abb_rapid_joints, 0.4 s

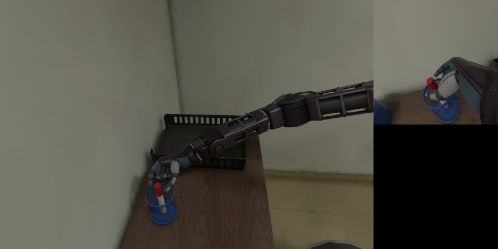R joints 67 16 -69 49 61 -16 76, 737 10 929, 30 84 -45, 94 -34 0, 25, tips 13 13 105, 13 65 105, 5 37 62, -8 34 55, -18 33 50. Torso joints 635. Camera 554 419 1464, 16 -78 -60, -99 -14 -8
MoveAbsJ [66.5,15.6,-69.4,49.3,61.3,-16.4,76.2], vmax, fine, tool0;
g_MoveTo 25.5;
Set_thumb [12.6,12.7,104.5];
Set_index [12.9,64.7,105.2];
Set_middle [4.9,36.8,62.1];
Set_ring [-8.4,34.1,55.3];
Set_little [-17.9,33.3,49.6];
Set_torso [634.7];

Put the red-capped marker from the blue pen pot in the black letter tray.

MoveAbsJ [66.5,15.2,-69.4,48.9,61.1,-16.3,76.2], vmax, fine, tool0;
g_MoveTo 22.9;
Set_thumb [12.4,15.8,104.6];
Set_index [12.9,63.4,105.3];
Set_middle [4.9,36.9,62.1];
Set_ring [-8.4,34.1,55.2];
Set_little [-18.1,33.4,49.4];
